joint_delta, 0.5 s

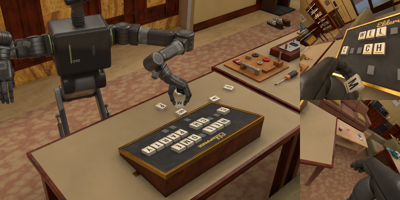R joints 124 88 -81 132 -95 93 -130, 367 -359 216, -1 0 -100, 99 -15 0, 96, tips 15 -12 123, 21 106 124, 4 106 125, -13 107 122, -28 104 102. L joints 97 57 -87 114 47 -105 113, 523 338 97, 18 5 -98, -48 -87 -13, 31, tips 15 -22 124, 23 -68 125, 6 -67 125, -10 -42 56, -22 -42 51. Torso joints 206. Base. Camera 1721 -274 996, -78 30 -55, 36 93 0

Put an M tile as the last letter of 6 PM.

R500501500500501500500500 L578155363082706442860485t502478494i499510497m499513495r500500500l500500500 B500500500
